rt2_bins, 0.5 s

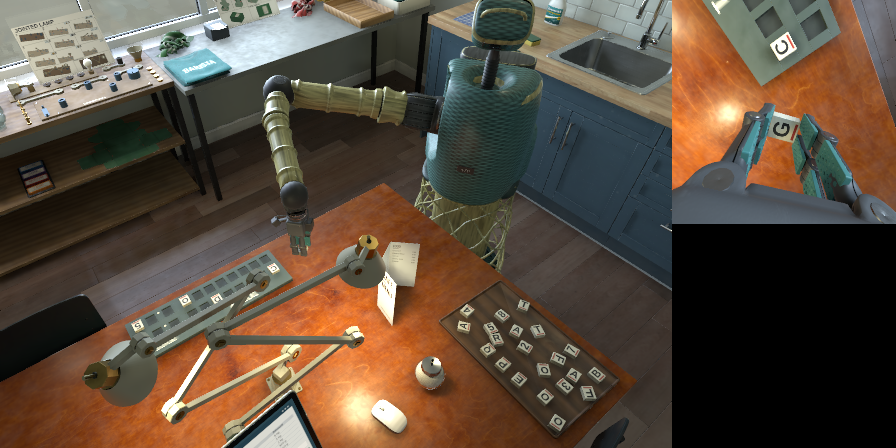R 665 -436 132, -1 1 -100, -98 -18 1, 35. Base. Camera 1584 134 1301, -64 -30 -71, -40 92 -3

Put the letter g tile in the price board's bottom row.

0 189 40 112 128 128 195 206 128 128 128
